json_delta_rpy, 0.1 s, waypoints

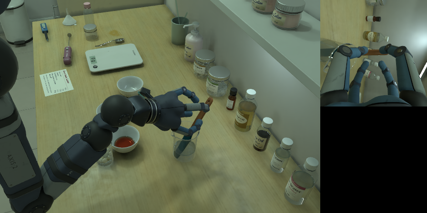R 424 105 160, 87 22 -44, 47 -59 66, 42, tips 0 -29 146, 29 0 147, 0 29 146, -29 0 146. Base. Camera 137 -450 723, 24 71 -66, 95 -31 0

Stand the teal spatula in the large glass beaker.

{"arm": {"position": {"x": -10.3, "y": -2.3, "z": 5.2}, "rotation": {"roll": 0.1, "pitch": 0.4, "yaw": 0.0}, "thumb": {"thumb_x": 0.0, "thumb_y": 0.6, "thumb_z": 0.1}, "index": {"index_x": 0.2, "index_y": 0.1, "index_z": 0.0}, "middle": {"middle_x": -0.3, "middle_y": 0.5, "middle_z": -0.2}, "ring": {"ring_x": -0.2, "ring_y": -0.1, "ring_z": 0.0}}, "base": {"forward": -0.1, "left": 0.0, "turn_left": 0.0}}
